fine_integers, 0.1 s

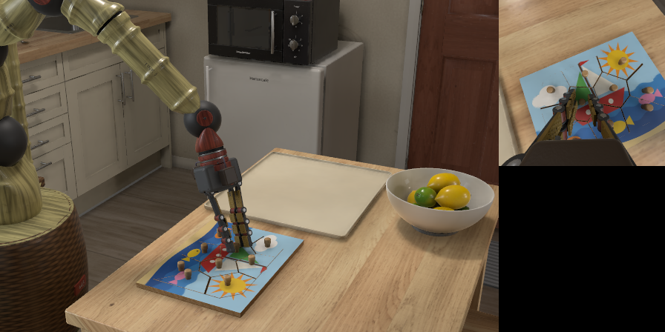R 619 -61 40, 32 -24 -92, -60 -80 0, 26. Base. Camera 903 -1303 743, -19 91 -38, 98 20 0
61902,-6057,4019,27989,-9370,5817,2585,0,0,0

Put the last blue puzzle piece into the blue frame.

61941,-6045,5437,27980,-9384,5823,2604,-7,27,3
